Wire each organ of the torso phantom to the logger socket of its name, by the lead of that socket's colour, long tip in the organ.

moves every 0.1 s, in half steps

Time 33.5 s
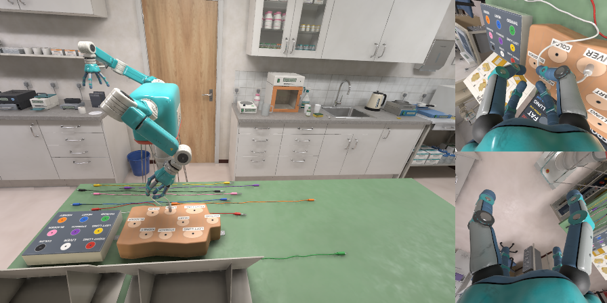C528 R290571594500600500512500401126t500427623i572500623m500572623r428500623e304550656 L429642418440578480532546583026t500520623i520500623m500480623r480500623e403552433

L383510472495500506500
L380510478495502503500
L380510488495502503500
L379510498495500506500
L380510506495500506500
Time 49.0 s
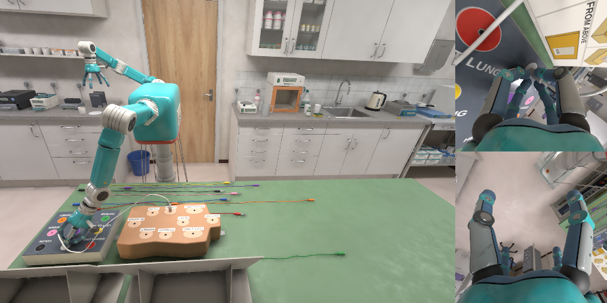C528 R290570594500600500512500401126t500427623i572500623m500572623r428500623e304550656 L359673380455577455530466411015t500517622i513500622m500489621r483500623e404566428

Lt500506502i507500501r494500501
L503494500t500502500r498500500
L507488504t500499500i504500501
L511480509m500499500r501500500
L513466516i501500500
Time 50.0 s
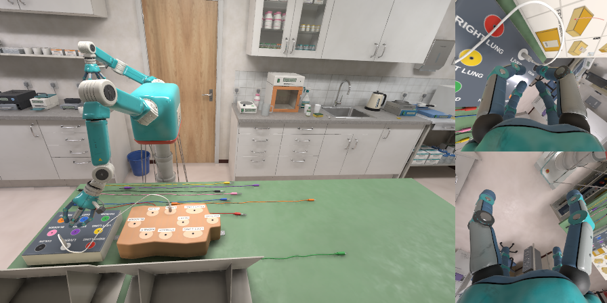C528 R290571594500600500512500401126t500427623i572500623m500572623r428500623e304549656 L366654386455577456529466411027t500520623i520500623m500480623r480500623e384543438

L571452450
L580480429
L584496422
L581498422
L573498428
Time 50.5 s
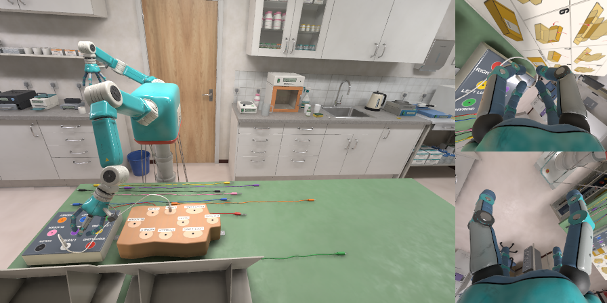C528 R290570594500600500512500401126t500427623i572500623m500572623r428500623e304550656 L388645367455577456529466411027t500520623i520500623m500480623r480500623e392548435

L565498437
L551498451
L535498467
L518498484
hold
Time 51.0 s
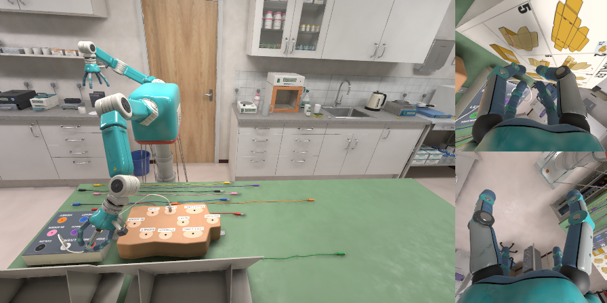C528 R290570594500600500512500401126t500427623i572500623m500572623r428500623e304550656 L400645356455577456529466411027t500520623i520500623m500480623r480500623e400557430

L500498500
hold
hold
hold
B496500500
B485500499
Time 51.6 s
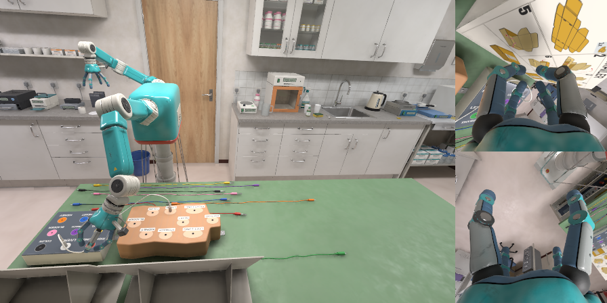C528 R290571594500600500512500401126t500427623i572500623m500572623r428500623e305549656 L400645356455577456529466411027t500520623i520500623m500480623r480500623e401557431

B470500497
B458500496
B450500494
B447500493
B449500493
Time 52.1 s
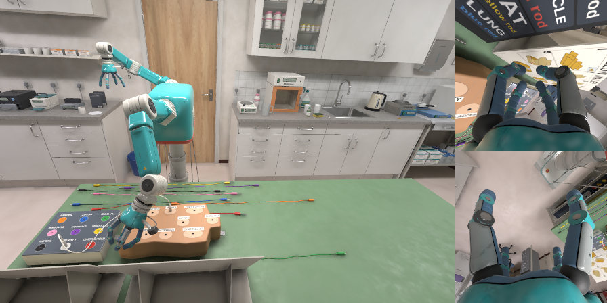C528 R314570598500600500511500401126t500427623i572500623m500572623r428500623e328549660 L421645359454577456529466410027t500520623i520500623m500480623r480500623e422557433

B456500494
B469500495
L498498499 B485500496
hold
hold
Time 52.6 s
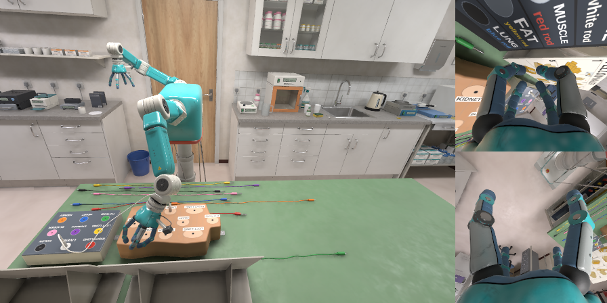C528 R327571601500600500509500400126t500427623i572500623m500572623r428500623e343549662 L431645360454577457527466410027t500520623i520500623m500480623r480500623e434557434

hold
hold
hold
hold
hold
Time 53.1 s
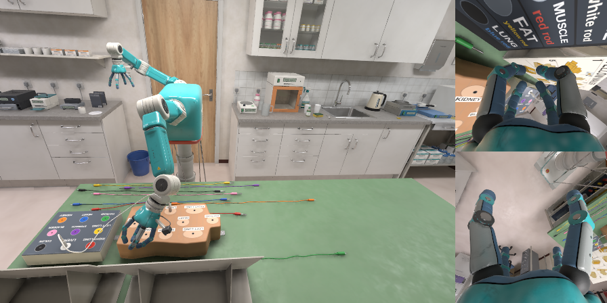C528 R327571601500600500509500400126t500427623i572500623m500572623r428500623e343549662 L431645360454577457527466410027t500520623i520500623m500480623r480500623e434557434

hold
hold
L517498511502508488500 B500500500
L528498523505516475500
L539496535507524464500
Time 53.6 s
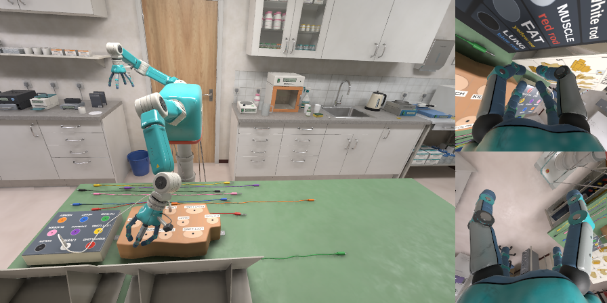C528 R328571601500600500509500400126t500427623i572500623m500572623r428500623e343550662 L436645363460584462516465407027t500520623i520500623m500480623r480500623e432555435

L546494541509532455500
L551490542510540451500
L551488542510544451500
L548488540513546453500
L546488538516546453500e479486509
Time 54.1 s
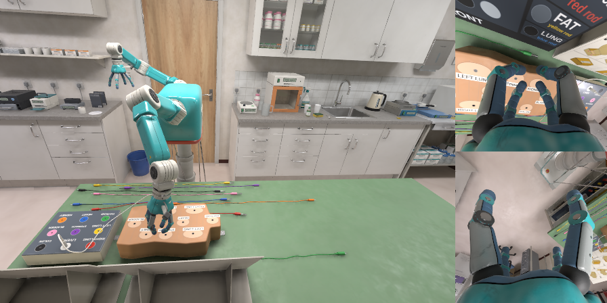C528 R328571601500600500509500400126t500427623i572500623m500572623r428500623e343549662 L448643374487597479470477408027t500520623i520500623m500480623r480500623e425551438

L544488537516548456500e487484510
L543486536519550459500e487486510
L543486536521550460500e488490508
L540488536524550462500
L539488535525552464500
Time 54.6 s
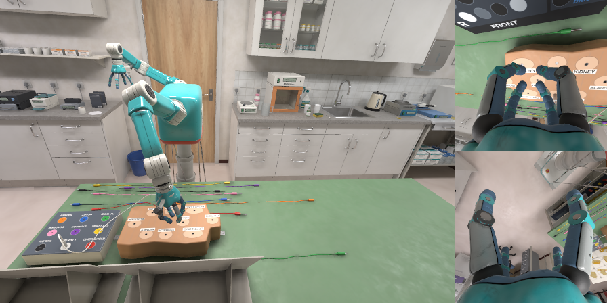C528 R328571601500600500509500400126t500427623i572500623m500572623r428500623e343550662 L461640385524597497426517435027t500520623i520500623m500480623r480500623e421547440

L540488533527552465500e488494505
L540492533530552468500e496492505
L540494533531552469500e495496503
L540496533532552472500e495496503
L538496532535552474500e496498502
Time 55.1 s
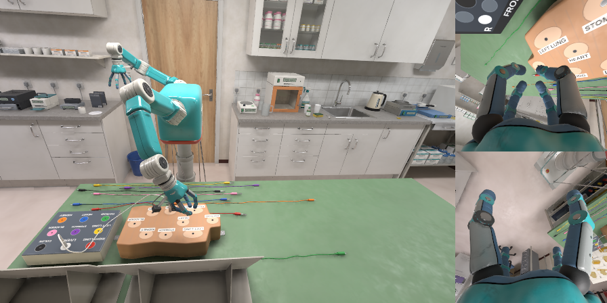C528 R328570601500600500509500400126t500427623i572500623m500572623r428500623e343549662 L472639395552585504416552486027t500520623i520500623m500480623r480500623e418546441

L536498532536552475500e494502501
L538500532539552475500e497502500
L538502532539550478500e504502498
L537504531541550479500e504502498
L537504531542550481500e503504497
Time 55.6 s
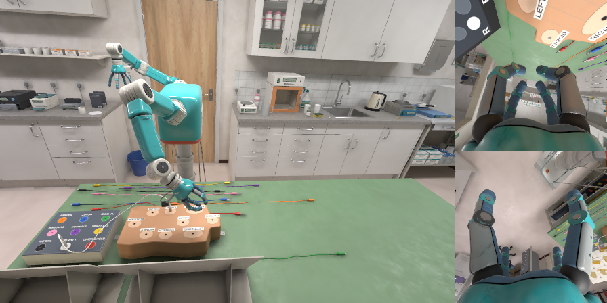C528 R328571601500600500509500400126t500427623i572500623m500572623r428500623e343550662 L482639403571570504436562546027t500520623i520500623m500480623r480500623e418546441

L537504531542548481500e504506495
L538506532543548483500e508506494
L538510532546548486500e508508494
L538510532547548487500e514510493
L538512532547546487500e518510491
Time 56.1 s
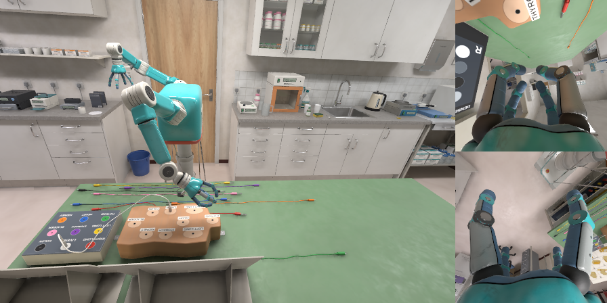C528 R328571601500600500509500400126t500427623i572500623m500572623r428500623e343550662 L492641411580560498472542586027t500520623i520500623m500480623r480500623e420548440

L538514532549546489500e522512490
L538516532549546489500e523514488
L540518533549544491500
L543518536550544493500
L544522537552542494500
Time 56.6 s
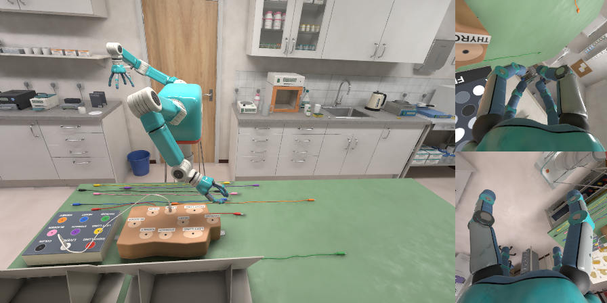C528 R328571601500600500509500400126t500427623i572500623m500572623r428500623e343549662 L504647422583555489518492598027t500520623i520500623m500480623r480500623e426552437

L546526538552542497500e542522488
L549532538552540500500
L549538541551538501500
L547544537547536503500
L538552532542532506500
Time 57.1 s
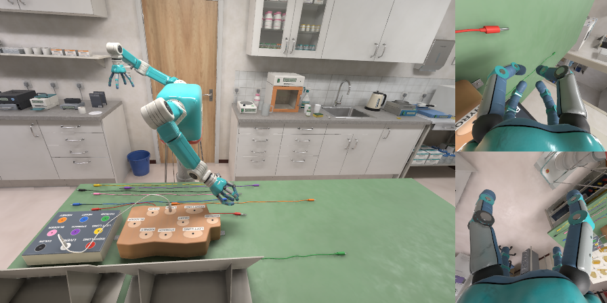C528 R328570601500600500509500400126t500427623i572500623m500572623r428500623e343550662 L516658433578562488550451571027t500520623i520500623m500480623r480500623e438560433

L523550519526522506500
L510538506510510506500
L502522501505504504500
hold
hold
hold
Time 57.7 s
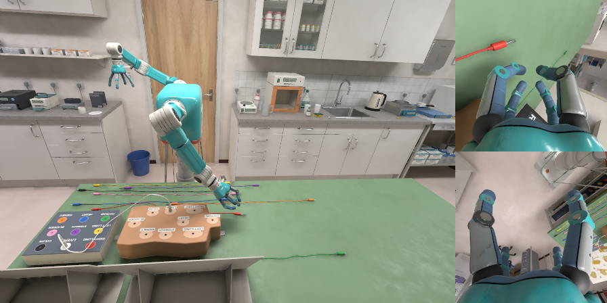C528 R328571601500600500509500400126t500427623i572500623m500572623r428500623e343550662 L519665434575565488557446562027t500520623i520500623m500480623r480500623e445566432

L505512507499498502500t500499500i499500500m500501500r501500500
L510530516499496502500
L514552524500492500500
L514564530500490500500
L512564526500492500500
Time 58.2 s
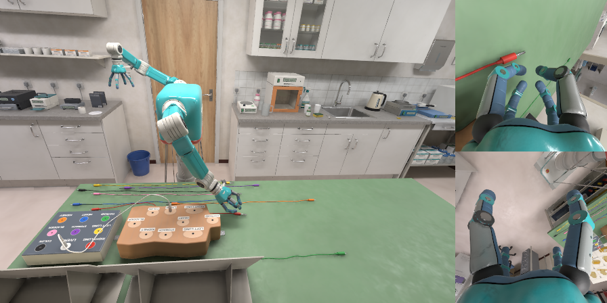C528 R328570601500600500509500400126t500427623i572500623m500572623r428500623e343550662 L521676440575566492554447565025t500519623i520500623m500481623r481500623e452574432

L509556518500494500500
L505542509
L502528504
L502516501
L500510500t500495500i496500500m500504500r504500500
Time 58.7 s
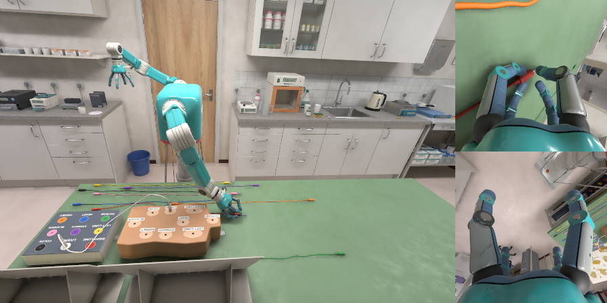C528 R328570601500600500509500400126t500427623i572500623m500572623r428500623e343550662 L522686442575565494552446567024t500519623i519500623m500482623r481500623e458583433

L499508502i499500501m500504500r505500500
L499508502t500494500i502500501m500499501r505500500
L498510499t500494500m500498500r505500500
L497510500t500495500r505500500
Lt500494500r506500500
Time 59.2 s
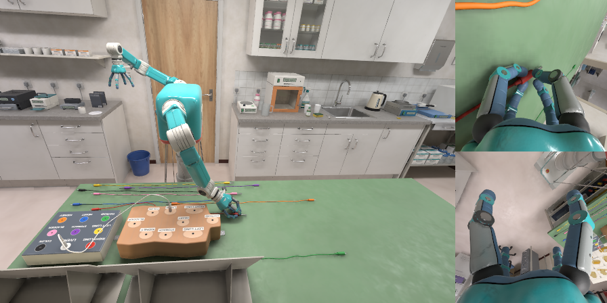C528 R327571601500600500509500400126t500427623i572500623m500572623r428500623e343550662 L522687442576565494551446567014t500511624i517500622m500484622r487500624e458584433

Lt500494500r506500500
Lt500494500r506500500
Lr506500499
Lt500492495i493500497m500507497r511500494
Lt500479484i474500484m500526484r529500477
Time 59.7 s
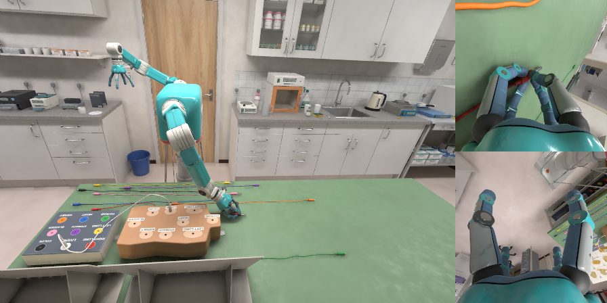C528 R328571601500600500509500400126t500427623i572500623m500572623r428500623e343550662 L522687442576565494551446567009t500506624i516500622m500484622r492500624e458584433

Lt500469471i462500466m500539466r540500456
Lt500467467i460500460m500541459r540500450
Lt500469469i461500461m500540460
L497502500r540500451
L494494501t500470470
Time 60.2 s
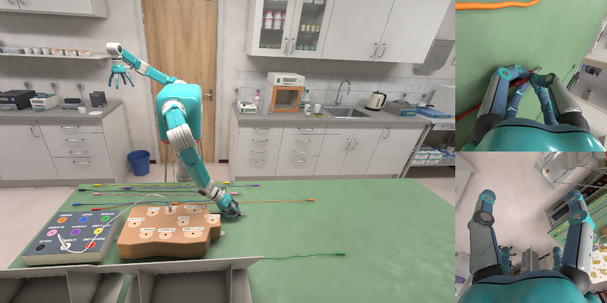C528 R328571601500600500509500400126t500427623i572500623m500572623r428500623e343550662 L522687442576565494551446567003t500502621i514500621m500485621r494500622e458584433

L494482501
L494468501t500472472i462500462r540500452
L496462502t500475478i466500470m500537468r537500461
L496466502t500479483i470500477m500532475r533500469
L497480500t500478482i469500475m500534473r534500467
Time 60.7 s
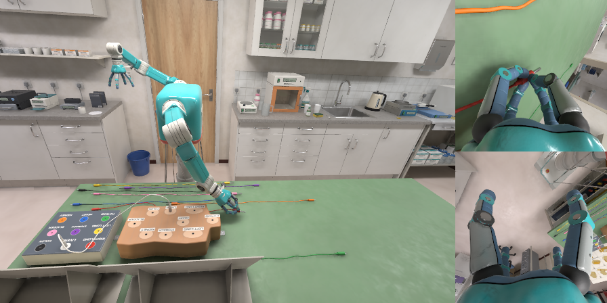C528 R328570601500600500509500400126t500427623i572500623m500572623r428500623e343550662 L521680443575566494552447567003t500501620i514500621m500485622r494500622e455578432

L500492500t500475478i465500470m500537468r537500461
Lt500476478i466500470m500536468
Lt500479483i470499477m500532475r533500469
hold
Li470499477
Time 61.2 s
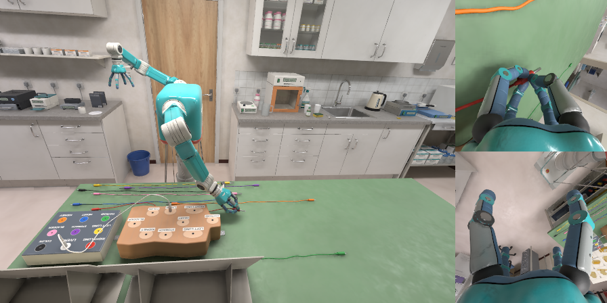C528 R328570601500600500509500400126t500427623i572500623m500572623r428500623e343550662 L521679442575566494552447567003t500501621i514500621m500485622r494500622e454577432

Li470499477
Li470499477
L500496500i470499477m499532475
L497482500500500497500i470499477m499532475
L494462501498498496500i470499477m499532475
L490438502485486496500i470499477m499532475
L489422501470474493500i470499477m499532475
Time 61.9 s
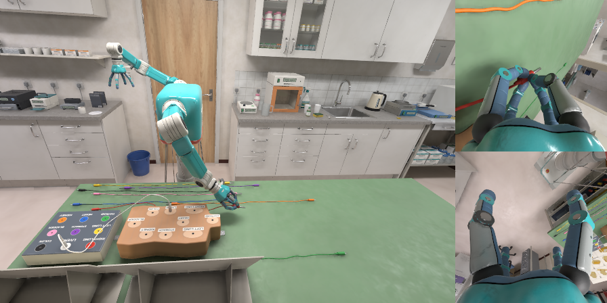C528 R328570601500600500509500400126t500427623i572500623m500572623r428500623e343550662 L519671443577563494548449571003t500501621i514500621m500485622r494500622e450571432

L486418498457466493500i470499477m499532475
L485420496450462495500t500478481i469499475m499534472r535500466
L484428492446462496500t500475478i465499470m499537467r537500461
L483434486443464497500t500473474i463499465m499540462r539500455
L481446476442466498500t500472472i462499462m499541459r540500452
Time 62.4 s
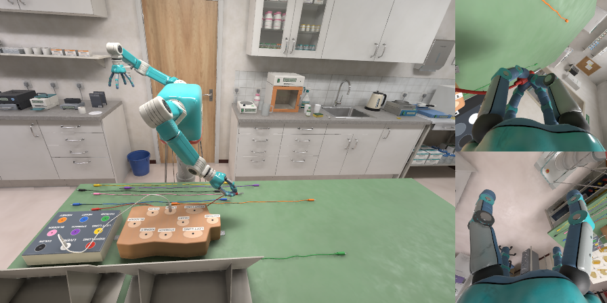C528 R328571601500600500509500400126t500427623i572500623m500572623r428500623e343550662 L515651440582556492517488598003t500501620i513500621m500485622r494500622e435558434

L479458466439468501500i462499462m499541458
L478474461438470506500i462499462m499541459
L478490455439470511500i462499462m499541459
L478500455440470515500i462499462m499541459
L473502457440470515500i462499462m499541459
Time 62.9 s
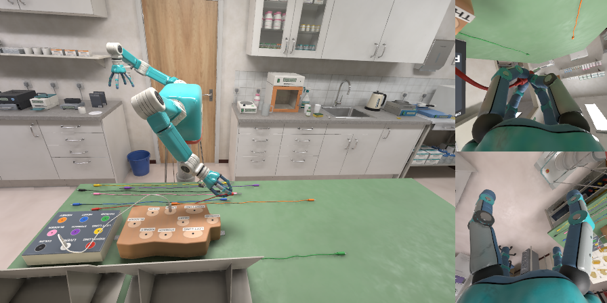C528 R328571601500600500509500400126t500427623i572500623m500572623r428500623e343550662 L509645430582555486490539591002t500501620i513500621m500485622r494500622e429552437

L465498463441468518500t500476478i466498470m499537467r537500461
L458492470442468519500t500480484i471498478m498532475r533500470
L454482480442466519500i471498478m498532475
L452476489445466519500i471498477m498533474r533500469
L449472496445466519500t500480483i470500476m500532475
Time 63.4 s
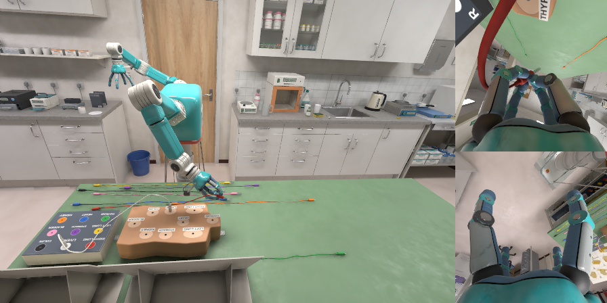C528 R328571601500600500509500400126t500427623i572500623m500572623r428500623e343550662 L498644422578558479457576550003t500501620i514500621m500485622r494500623e425545440

L446468502444464521500
L448466506445464522500
L448464509446466520500e479456537
L443464512447466523500e481456541
L437468513448466527500
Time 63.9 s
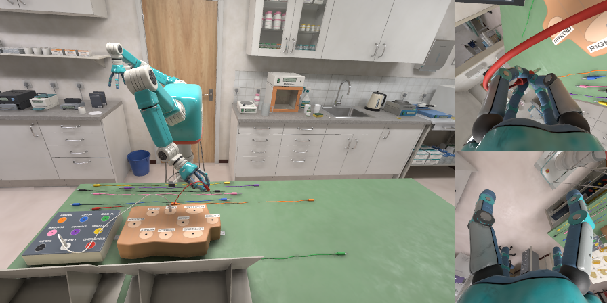C528 R328571601500600500509500400126t500427623i572500623m500572623r428500623e343550662 L481634423574561472434574485003t500501620i513500621m500485622r494500623e420533450

L437488513453466531500
L443516512460466532500
L465552505474466531500
L487582500490468528500
L500582497500478521500
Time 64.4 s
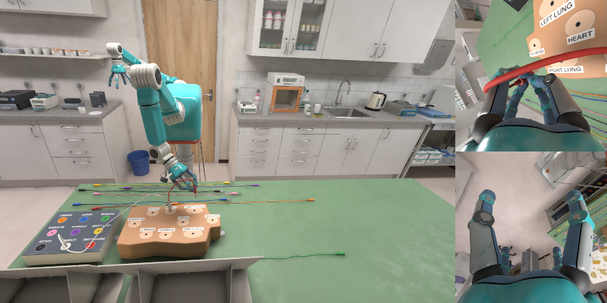C528 R328571601500600500509500400126t500427623i572500623m500572623r428500623e343550662 L468641426566570473429546446003t500501620i513500621m500485622r494500623e426533449

L501568498506490515500
L502546501504494511500
L502526501502496507500
L501512498
hold
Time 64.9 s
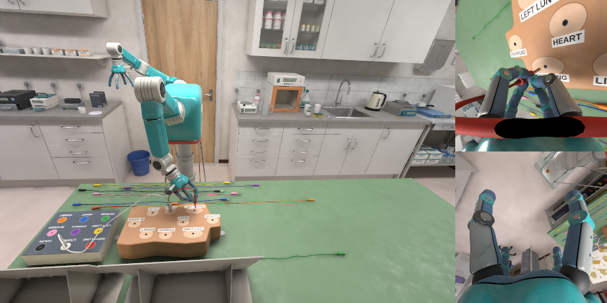C528 R328571601500600500509500400126t500427623i572500623m500572623r428500623e343550662 L468656426560578481430539440003t500501620i513500621m500485622r494500623e430541442

hold
L502496501
hold
hold
hold
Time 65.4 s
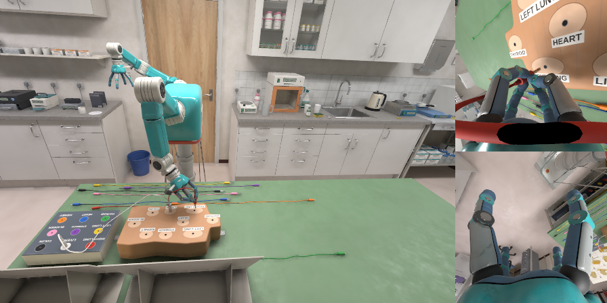C528 R328571601500600500509500400126t500427623i572500623m500572623r428500623e343550662 L468656426560578481430539440002t500501620i513500621m500485622r494500623e430541442

hold
L497506500499500502500
L492512501497500503500
L494514501499500504500
L500510500
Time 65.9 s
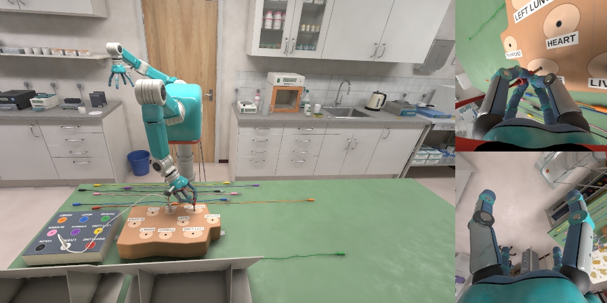C528 R328571601500600500509500400126t500427623i572500623m500572623r428500623e343550662 L467658426558579480429537440002t500501620i513500621m500485622r494500623e431543441

L504506501
L503506503
L503506503
L502504501
L503504500
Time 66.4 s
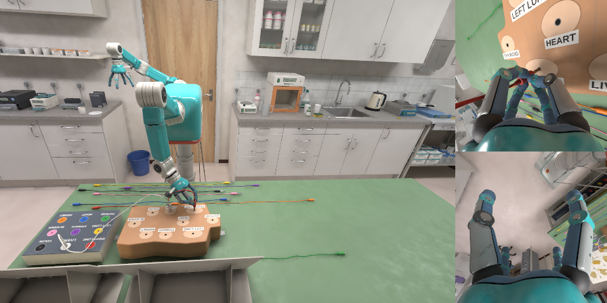C528 R328571601500600500509500400126t500427623i572500623m500572623r428500623e343550662 L468660426558579480429537440003t500501620i513500621m500485622r494500623e432545440

L503506500
hold
L500500500
hold
hold
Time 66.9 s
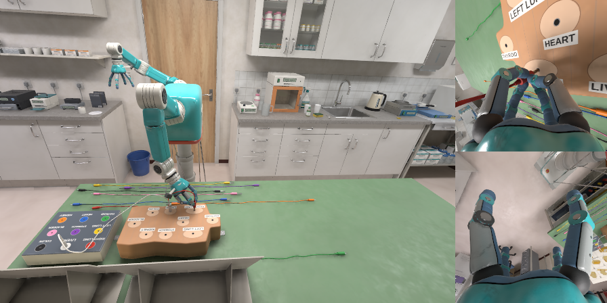C528 R328571601500600500509500400126t500427623i572500623m500572623r428500623e343550662 L468661426558579480429537440002t500500620i513500621m500485622r494500623e432546439

hold
hold
L502506501
L500514500
L500520500
L500522500500500500500t500478480i467500471m500536469r536500463
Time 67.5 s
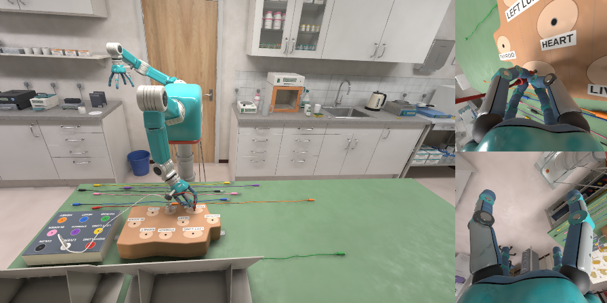C528 R328571601500600500509500400126t500427623i572500623m500572623r428500623e343550662 L468664426558579480429537440002t500500620i513500621m500484622r494500623e433548438

L500520500t500475477i464500466m500539464r539500457
L499524502t500473473i462500461m500541458r540500451
L499526502m500541459
L499524502t500474474
hold
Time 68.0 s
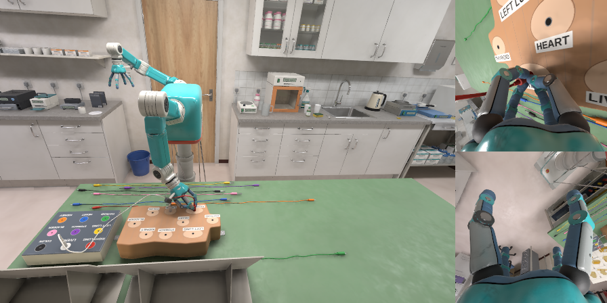C528 R327571601500600500509500400126t500427623i572500623m500572623r428500623e343549662 L467667426560578479430538440002t500499619i513500621m500484622r494500622e434553436

hold
hold
hold
L500508503t500477478i465500466m500540464r538500458
L502500501t500493492i477500484m500527482r522500480
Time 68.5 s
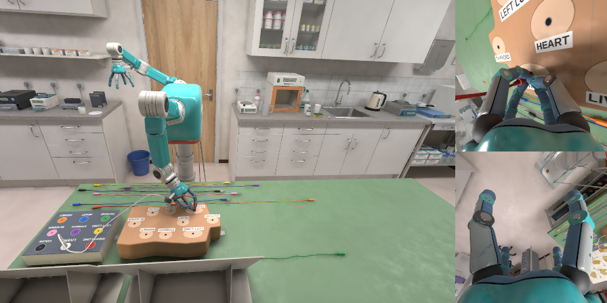C528 R328571601500600500509500400126t500427623i572500623m500572623r428500623e343550662 L467667426560578479430538440002t500499619i513500621m500484622r494500622e434552436

L502498501t500513502i498500499m500505498r497500497
Lt500520504i507500502m500496501r487500501
L503498500i508500502m500496501
Li508500502m500496501
L503496500t500505502r493500502
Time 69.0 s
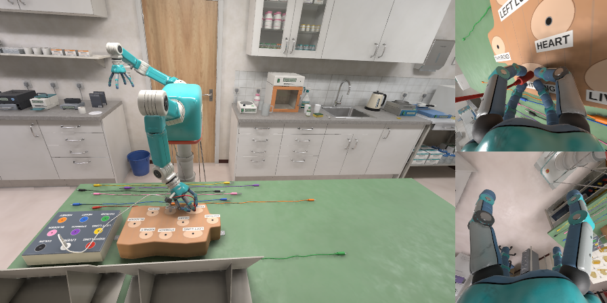C528 R328570601500600500509500400126t500427623i572500623m500572623r428500623e343550662 L468667426559579480429537440023t500516622i520500623m500480623r485500622e434551437

L500496500t500505501i501500500m500499500r493500502
L496488502t500504501i499500500m500501500r493500502
L489478504t500504501r493500502
L481460507t500500501r498500501
L475442511t500499500r501500500
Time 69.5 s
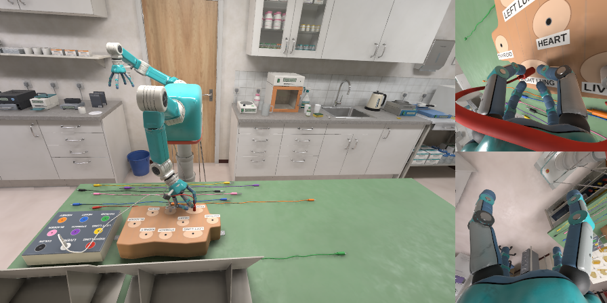C528 R328570601500600500509500400126t500427623i572500623m500572623r428500623e343550662 L466663426558579480429537440028t500521623i521500623m500480623r478500624e432546439

L471426512
L468418513
L475428511
L484448507
L493474502
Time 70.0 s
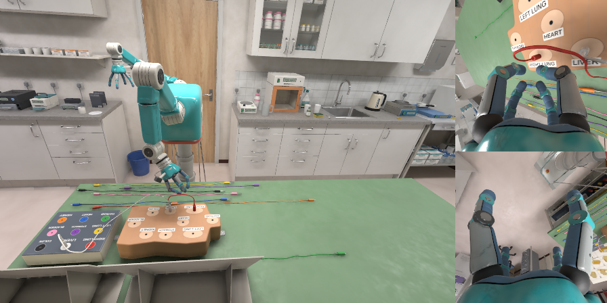C528 R328571601500600500509500400126t500427623i572500623m500572623r428500623e343550662 L458644429558579480429537440027t500520623i520500623m500480623r479500624e427529453

hold
hold
hold
L502496501
R502488501e500490500 L502488501e501492498
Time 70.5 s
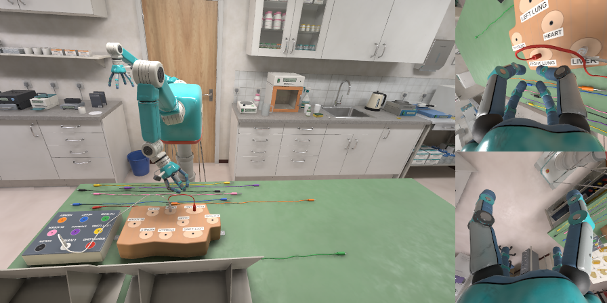C528 R328571601500600500509500400126t500427623i572500623m500572623r428500623e343550662 L457643429558579480429537440027t500520623i520500623m500480623r479500624e427528453

R502470501e500472500 L501472498e507476498
R503456500e501460498 L501456498e511460499
R503450500e501454498 L503450500e510454503
R503448500e501456498 L502448501e507454504
R500454500e500458500 L500454500e507458498
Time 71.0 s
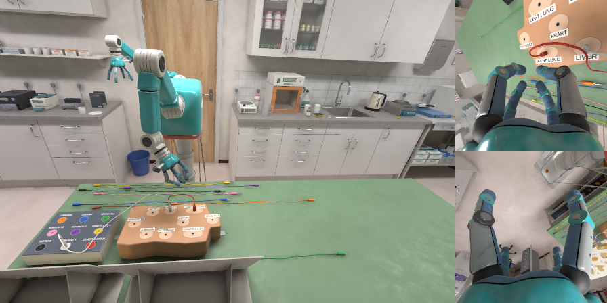C528 R328561601500600500509500400126t500427623i572500623m500572623r428500623e343539662 L457633429558579480429537440027t500520623i520500623m500480623r479500624e429518454

R500468500e499464504 L500468500e509470486
L501486498
hold
L502498501
hold
